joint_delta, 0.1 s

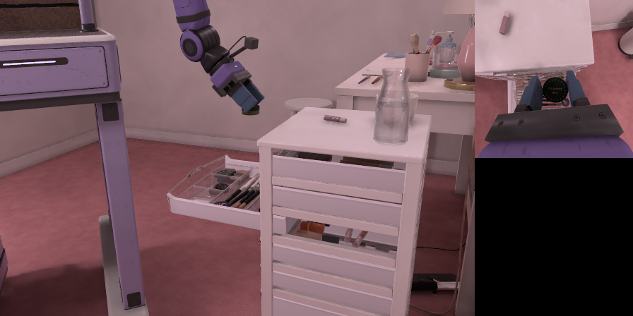R joints -73 64 7 105 -140 38 -19, 431 577 301, 46 52 -72, 76 -65 2, 43. Camera 1372 211 504, -89 31 -32, 33 94 -3

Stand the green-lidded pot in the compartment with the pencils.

R487527512530512558532495
